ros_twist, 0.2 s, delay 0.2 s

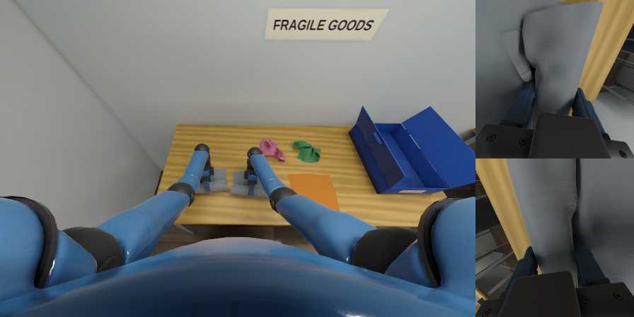R 429 -76 34, -56 6 -83, 83 -7 -56, 55. L 452 173 35, -55 -6 -83, -83 -7 56, 55. Base. Head 0 58. Camera 98 0 902, 53 0 -85, 0 -100 0

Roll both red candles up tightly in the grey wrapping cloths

right_twist: {linear: {x: 0.005, y: 0.001, z: 0.007}, angular: {x: 0.02, y: 0.00, z: 0.00}}
right_gripper: {position: 0.047}
left_twist: {linear: {x: 0.004, y: 0.000, z: 0.005}, angular: {x: 0.00, y: 0.00, z: 0.00}}
left_gripper: {position: 0.047}
cmd_vel: {linear: {x: 0.000, y: 0.000}, angular: {z: 0.00}}
head: {pan: 0.00, tilt: 0.00}
